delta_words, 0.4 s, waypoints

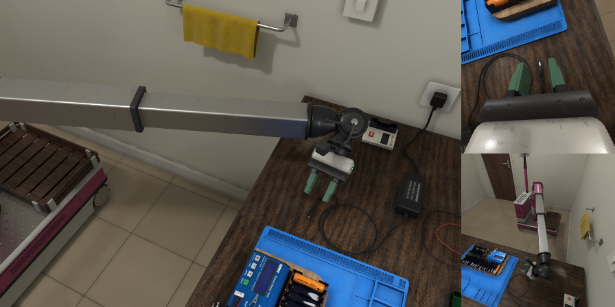R 207 738 552, -43 61 -66, -84 0 54, 36. Camera 1568, 0 73 68, 100 0 0

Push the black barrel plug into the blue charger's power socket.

R left 4 down 15 near 7 cw 1 close 14
